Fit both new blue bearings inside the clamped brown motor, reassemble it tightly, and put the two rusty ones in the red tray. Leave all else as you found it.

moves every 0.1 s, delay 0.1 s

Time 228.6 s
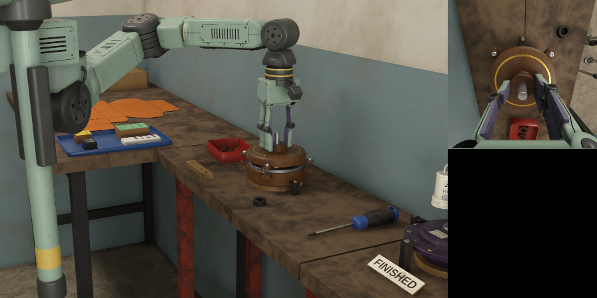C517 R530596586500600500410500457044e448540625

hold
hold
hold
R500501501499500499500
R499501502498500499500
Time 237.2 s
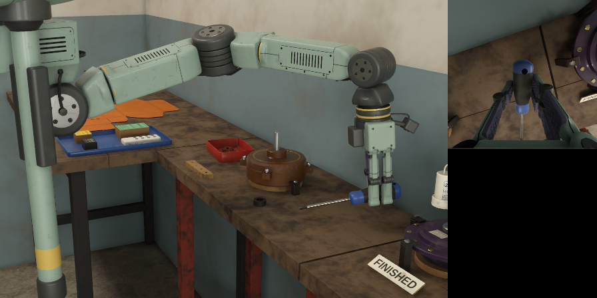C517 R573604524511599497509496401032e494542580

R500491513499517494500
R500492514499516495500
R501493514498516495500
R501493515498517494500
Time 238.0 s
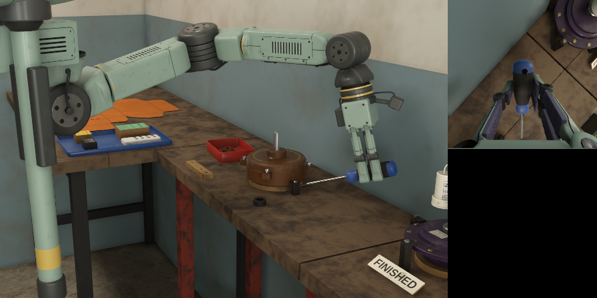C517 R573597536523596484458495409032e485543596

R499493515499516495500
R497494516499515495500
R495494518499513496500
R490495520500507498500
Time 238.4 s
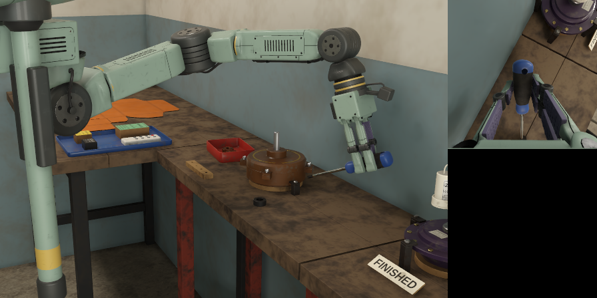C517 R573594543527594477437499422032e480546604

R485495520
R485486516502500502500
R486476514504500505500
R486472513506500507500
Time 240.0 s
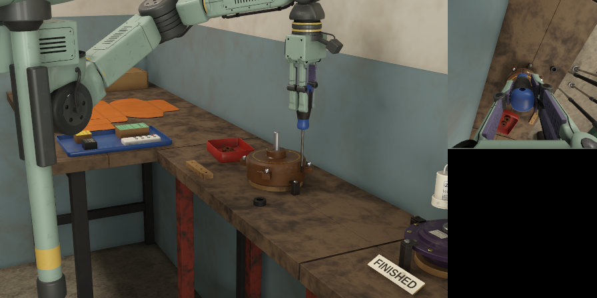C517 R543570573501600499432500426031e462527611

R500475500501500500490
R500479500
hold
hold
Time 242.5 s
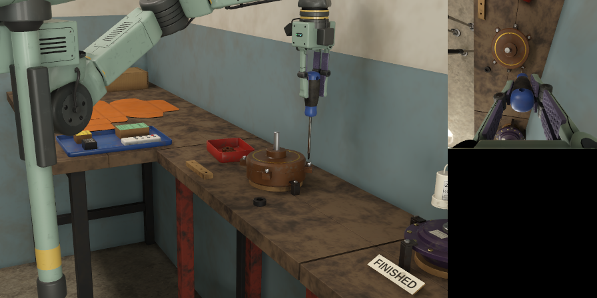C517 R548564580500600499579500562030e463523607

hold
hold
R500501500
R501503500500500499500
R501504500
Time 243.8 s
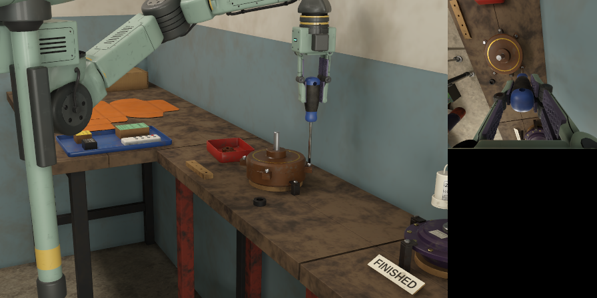C517 R548567580500600498599500514030e465527609

R501501500500556500500
R501501500500557501500
R501501500500556501500
R500501500500556500500
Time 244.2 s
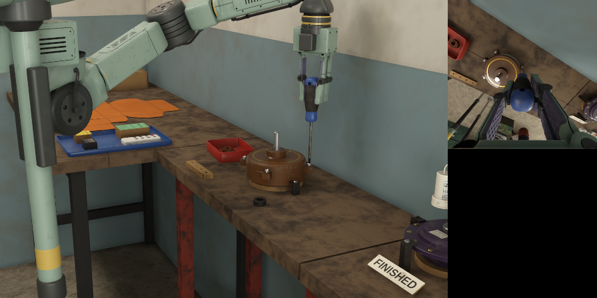C517 R548567579499600499576500435030e468532609

R500501500500556500500
R500501499500556500500
R500501499500556501500e502501499
R499501499500557500500
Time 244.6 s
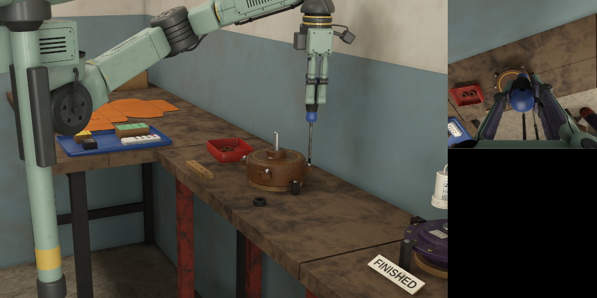C517 R549567579499600500503500400030e469535610

R499501499500557500500
R500501500500556501500e502502499
R500501500501557501500e497494499
R499501500501557500500
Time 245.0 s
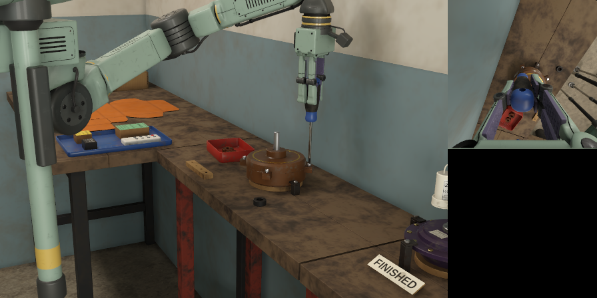C517 R548567579499600501427500431030e470536610

R499501500501557500500
R499501500501557501500
R499501500501556500500e497496501
R499501501500558500500
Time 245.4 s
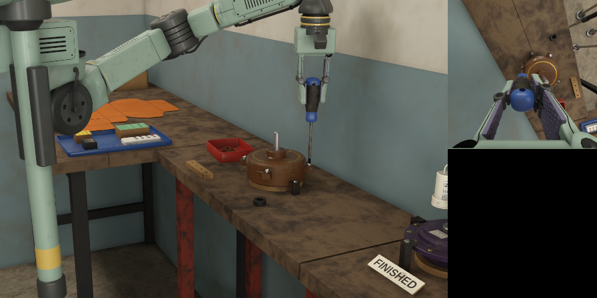C517 R548567579501600501400500508030e469537610

R500501501500556501500
R500501501501555500500e499501501
R499501501501552500500e496495501
R499501501500534500500
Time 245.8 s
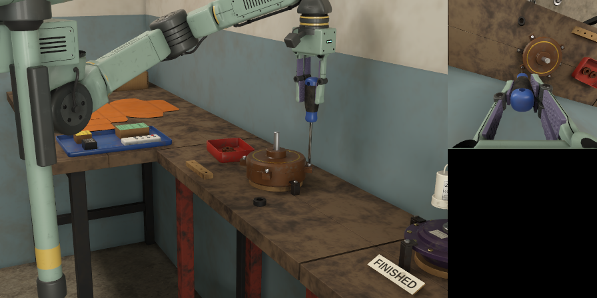C517 R548567579501600501440500580030e468536611

hold
hold
hold
R500498500
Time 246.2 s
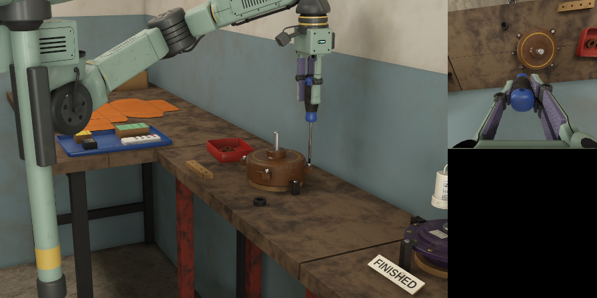C517 R547567579502600500467501594030e467536612

R500495500500496500500
R500495500501476500500
R501497499501454500500
R501499499500445500500
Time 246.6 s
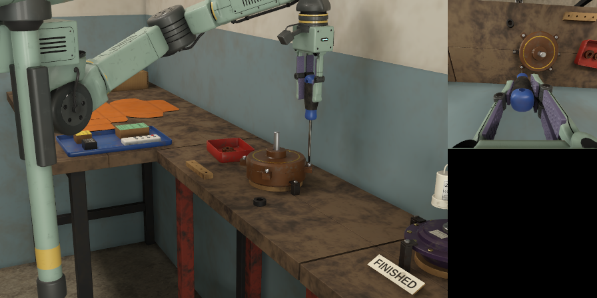C517 R547566579502600501444500583030e467534611

R501500499499444500500
R501500500500443500500e497486495
R501500500500443500500
R501499500500441500500
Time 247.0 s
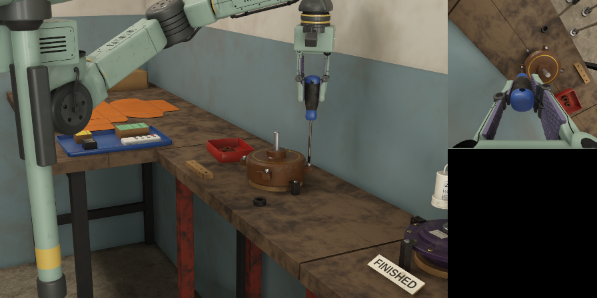C517 R548566579500600502401500513030e467529609

R501499500500442500500
R501499500500442500500e499494496
R500500501500443499500e500500500
R500500501500442500500
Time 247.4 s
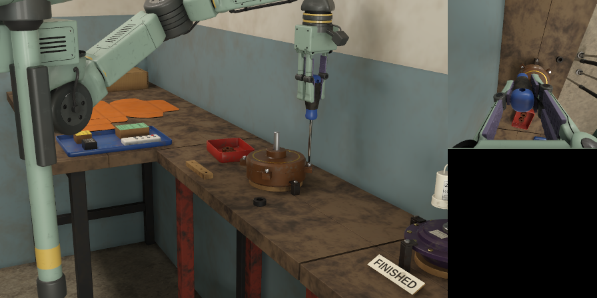C517 R548565579499600501426500433030e466525607

R500500501500442500500e500499499
R500499500500443500500e501500500
R500500501500442500500e499500501
R500500502500442500500e500502502
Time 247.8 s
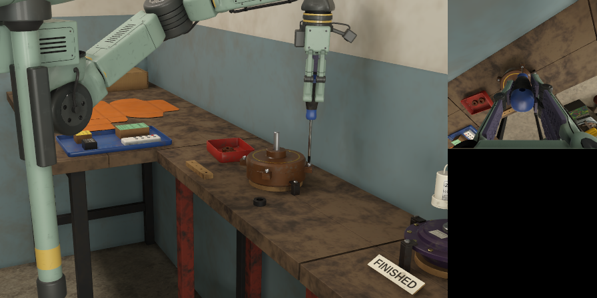C517 R548565579498600500503500400030e466525607

R500500501500442500500
R499500501500441500500e499501502
R499499500500442500500
R499500500500443500500e499503503
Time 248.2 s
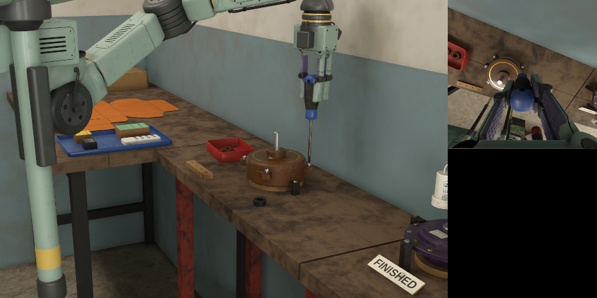C517 R548566580499600499578500438030e465525607

R499500500500442500500e499503503
R499500500500443500500e499501502
R499500500500446500500e499501502
R499503500500465500500
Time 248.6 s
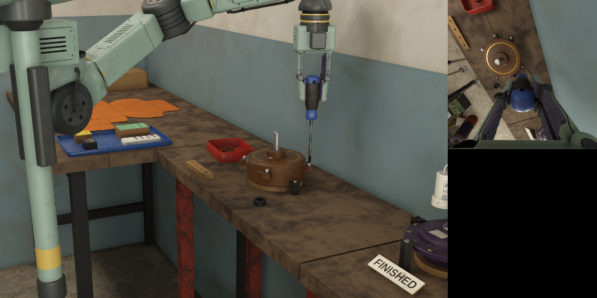C517 R548566580501600499598500518030e464525608

R500506501500491501500
R501504500500522501500
R501502500500546500500
R500502500500556500500
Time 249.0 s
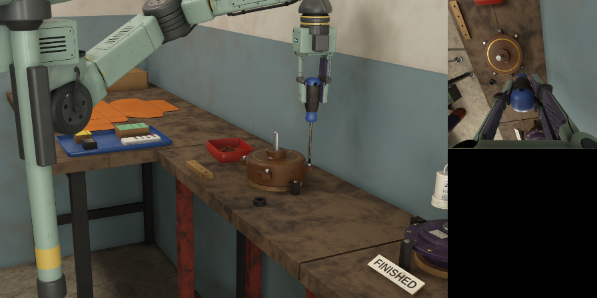C517 R548567580500600499599500515030e465527609

R501502500499559500500
R501502500500558501500
R501502499500559501500
R500502499500560501500
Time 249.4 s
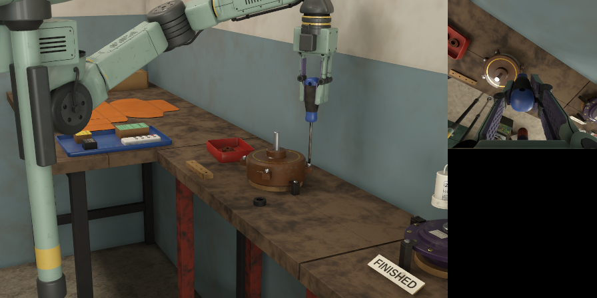C517 R548567579499600499576500435030e467531609

R500502500500559501500
R500502500500558501500
R500502500500559501500
R499502499500559501500e501502500
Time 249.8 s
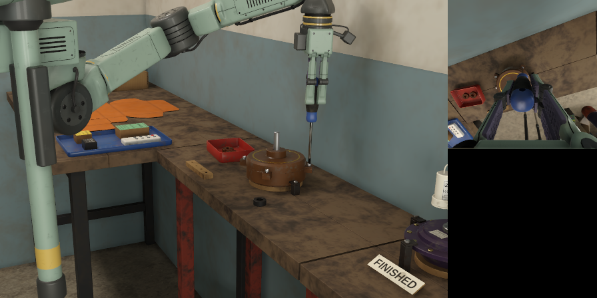C517 R549567579499600500499500400030e469535610

R499502499500558501500e497497500
R499502500500559501500
R499502500501559501500
R499502500501560501500e499498500
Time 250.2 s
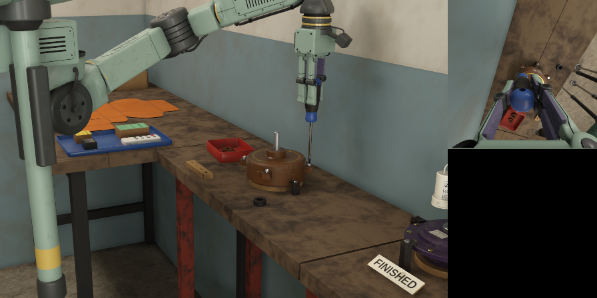C517 R548567579500600501424500435030e469535610

R499502500501559501500
R499502500500559501500
R499502501500559501500e500504502
R499502501500558500500e496494501
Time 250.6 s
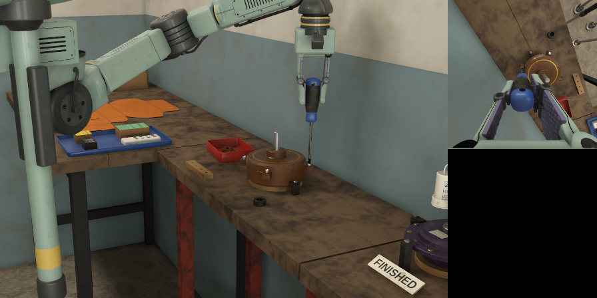C517 R548567579501600501402500517030e469536610

R499502501501558500500
R499502501501559500500
R500502501501554501500
R500502501501535500500
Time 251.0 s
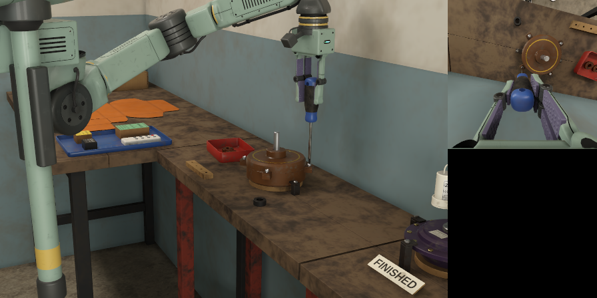C517 R548567579502600500448501585030e468537611

R500502500500514500500
hold
hold
R500498500
R500495500500496500500
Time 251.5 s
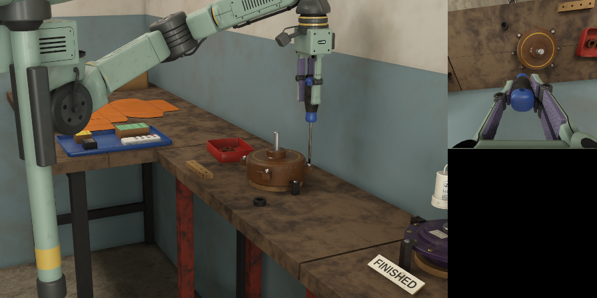C517 R548567579502600500467501594030e468538612

R500495500500476500500
R501497499501455500500
R501500499500445500500
R501500499500442500500
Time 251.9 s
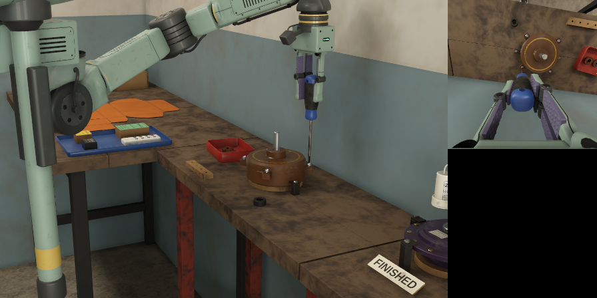C517 R548566579501600501437500578030e468535611

R500500501500441500500
R501499500500442500500
R501499500500443500500
R501500500500443500500
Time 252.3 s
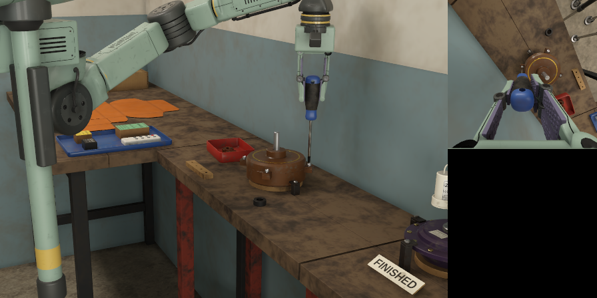C517 R548566579500600502400500502030e468531609

R501500501500442499500
R500500500500442499500
R500499501500443500500
R501499501500442500500e499494497
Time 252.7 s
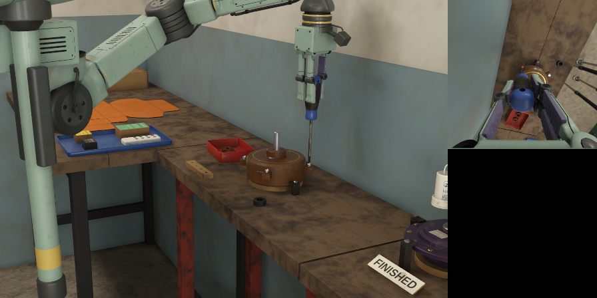C517 R548566579499600501433500425030e466527607

R500500501500442500500e499498499
R500501501500443500500e499499500
R500500501500442500500e500502502
R500499501500442500500
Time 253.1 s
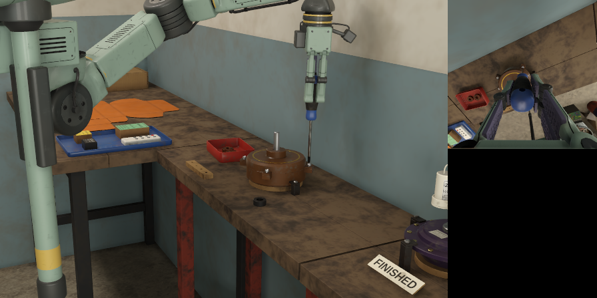C517 R549566579498600500514500401030e466525607

R499500501500442500500e498501502
R499499500500442500500
R499500500500442500500e499504503
R499499500500443500500e500503503
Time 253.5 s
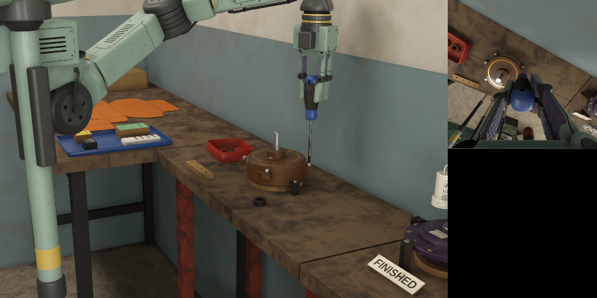C517 R548566580499600499585500447030e465525607

R499500500500443500500e498501503
R499500500500446500500e498501502
R499503500500465500500
R500506500500491500500
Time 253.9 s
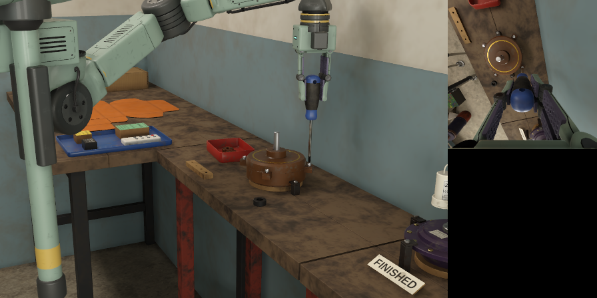C517 R548566580500600498596500527030e464526609

R500504500500522500500
R501502500500545500500
R501502500500555501500
R501502500500557500500
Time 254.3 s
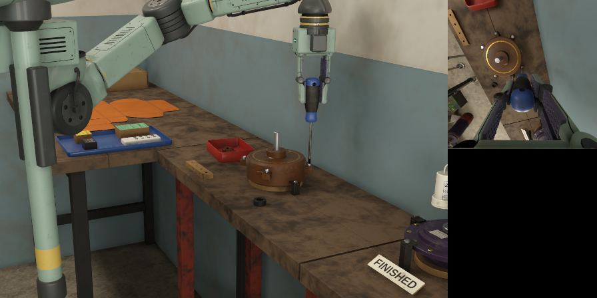C517 R548567580500600498600500504030e465528609

R500502500500558500500
R501502500500558501500
R501502500500560501500
R500502500500558501500
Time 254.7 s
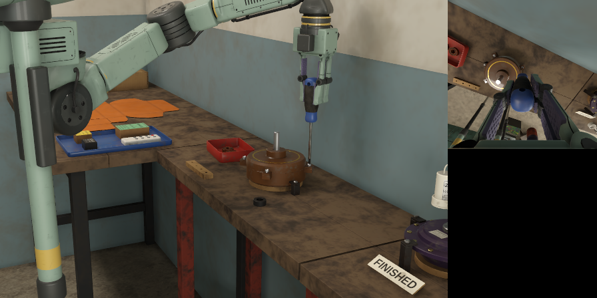C517 R548567579499600499568500426030e468533610

R500502499500559500500
R500502499500558501500
R500502499500559501500e502501499
R499502500500557501500e497495500
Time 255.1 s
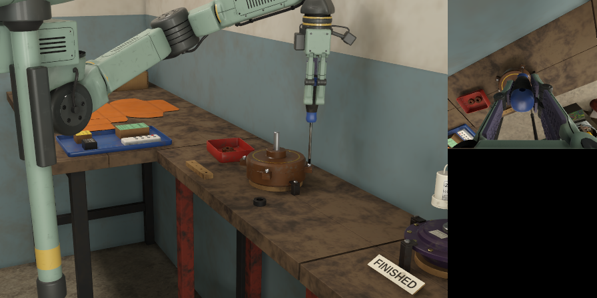C517 R549567579499600500488500401030e470536610

R499502500500557500500
R499502500501559501500
R499502500501558501500e499499500
R499502500501559501500
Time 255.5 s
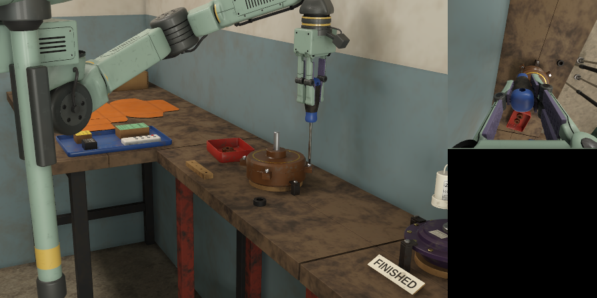C517 R548567579500600501417500444030e469536610

R499502500500559500500
R499502500500559501500e500505502
R499502501500559501500e496495501
R499502501500559500500
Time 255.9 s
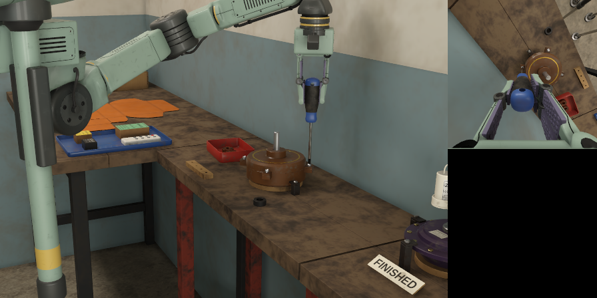C517 R548567579501600501404501527030e469537611

R499502501500559500500
R500502501501555501500
R500502500501534501500
R500502500501512500500
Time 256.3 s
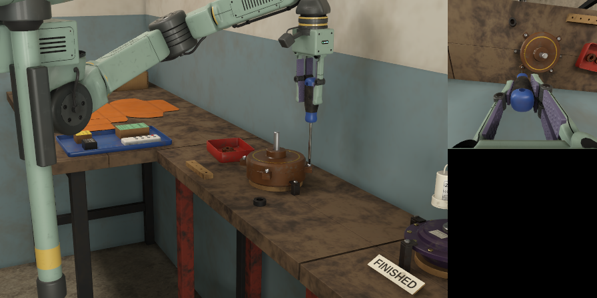C517 R548567579502600500457501590030e468538612

R500502500500502500500
hold
R500501500
R500498500
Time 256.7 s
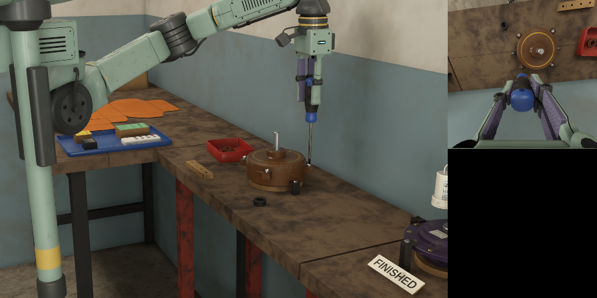C517 R548567579502600500467501595030e468538612

R500495500500496501500
R500495500500476501500
R501498499501454500500
R501500499501444499500
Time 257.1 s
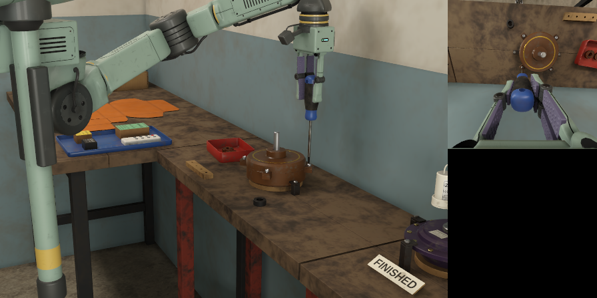C517 R548566579501600501446500584030e469537611

R501499499500441499500
R500499500499443500500
R501500501499441500500
R501500500500441500500
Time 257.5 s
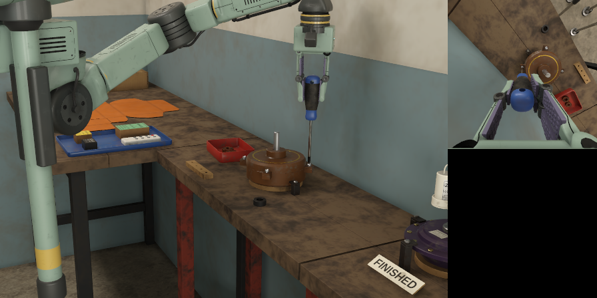C517 R548566579500600501401500513030e468532610

R501499500500443500500
R501499500500443500500
R500500501500442500500
R500500501500442500500
